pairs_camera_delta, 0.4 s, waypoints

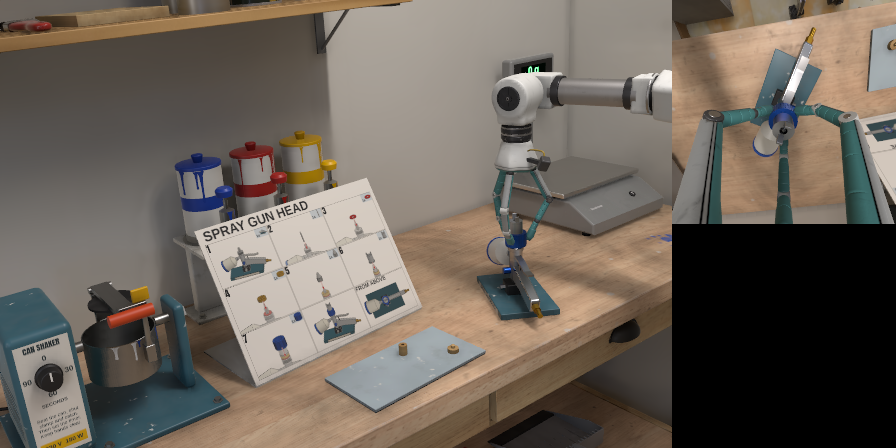R 372 24 1499, 8 94 33, -100 5 8, 38, tips 0 -26 199, 20 12 199, -23 13 200. Base. Camera 1569, -8 -94 -33

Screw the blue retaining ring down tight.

position x=+0 y=-2 z=+1 rotation rx=+1.7 ry=+22.3 rz=+7.9 grip=-14 thumb thumb_x=+0 thumb_y=+10 thumb_z=-2 index index_x=-14 index_y=-4 index_z=-4 middle middle_x=+14 middle_y=-11 middle_z=-4 | base forward=+0 left=-1 turn_left=+0.0
